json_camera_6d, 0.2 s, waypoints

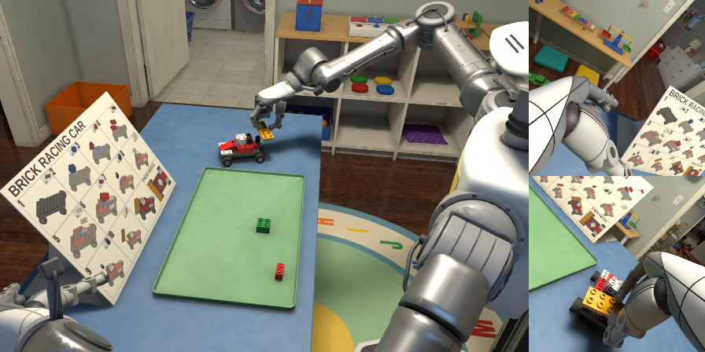R 1 -141 1294, -20 83 52, -95 -3 -31, 9, tips 17 33 123, 18 68 124, 7 49 68, -11 46 61. L -285 150 594, 2 -18 98, 97 -25 -6, 104, tips 9 10 133, 25 -112 135, 6 -113 135, -11 -113 131. Camera 1459, 2 -83 -56
{"right": {"position": [0.001, -0.141, 1.294], "rotation": [0.246, 0.555, -0.794, -0.949, -0.030, -0.315], "gripper": 0.009, "thumb": [0.017, 0.033, 0.123], "index": [0.018, 0.068, 0.124], "middle": [0.007, 0.049, 0.068], "ring": [-0.011, 0.046, 0.061]}, "left": {"position": [-0.285, 0.150, 0.594], "rotation": [-0.252, -0.952, -0.175, 0.968, -0.245, -0.061], "gripper": 0.104, "thumb": [0.009, 0.010, 0.133], "index": [0.025, -0.112, 0.135], "middle": [0.006, -0.113, 0.135], "ring": [-0.011, -0.113, 0.131]}}

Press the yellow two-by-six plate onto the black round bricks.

{"right": {"position": [-0.001, -0.138, 1.294], "rotation": [0.204, 0.539, -0.817, -0.962, -0.045, -0.270], "gripper": 0.000, "thumb": [0.017, 0.036, 0.121], "index": [0.018, 0.065, 0.122], "middle": [0.007, 0.048, 0.072], "ring": [-0.011, 0.046, 0.064]}, "left": {"position": [-0.285, 0.151, 0.594], "rotation": [-0.252, -0.952, -0.174, 0.968, -0.245, -0.061], "gripper": 0.104, "thumb": [0.009, 0.010, 0.133], "index": [0.025, -0.112, 0.135], "middle": [0.006, -0.113, 0.135], "ring": [-0.011, -0.113, 0.131]}}
